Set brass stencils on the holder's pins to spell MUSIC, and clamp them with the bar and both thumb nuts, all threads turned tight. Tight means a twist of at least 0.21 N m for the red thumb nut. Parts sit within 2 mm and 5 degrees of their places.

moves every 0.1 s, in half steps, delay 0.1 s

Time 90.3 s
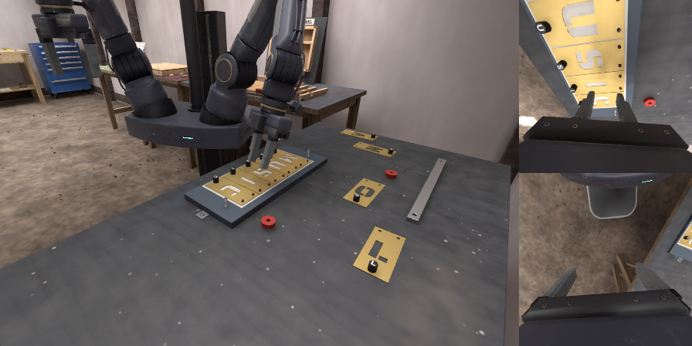C529 R386523419500600500596500473110e362446492 L501571395475595482560500420039e523456456

L635500508507492490500
L631500506507492490500
L634500507507492490500
L632500508506492491500
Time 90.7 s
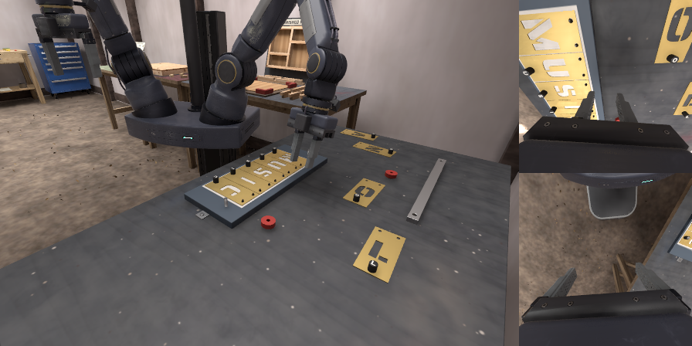C529 R386523420500600500596500473110e362445492 L529572396482597485565500424039e527459458

L629500508507492493500
L629498508509492491500
L632498508509492491500
L632498508507492490500
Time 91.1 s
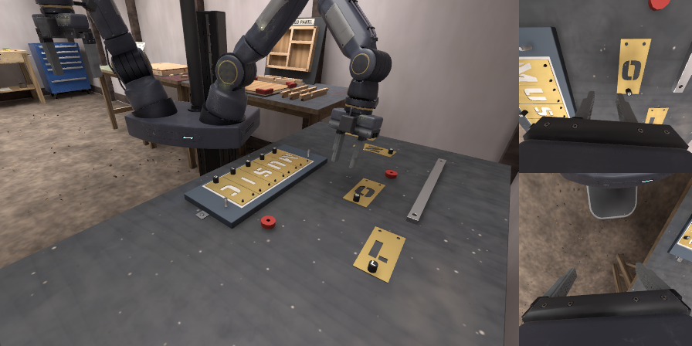C529 R386523420500600500596500473110e362445492 L556572396488599490569501427039e534465456

L629500508507492490500e545552487
L630500505507492490500
L629500508507492493500
L631500506507492493500
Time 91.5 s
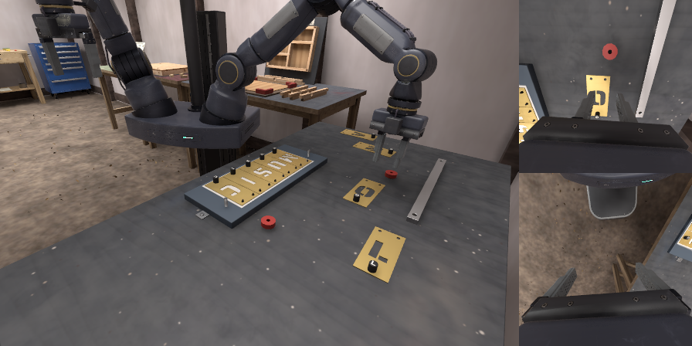C529 R386523420500600500596500473110e362445492 L583572397495600495573501432039e543475453

L624510507507492493500
L607522504
L572534504502498496500
L537536503
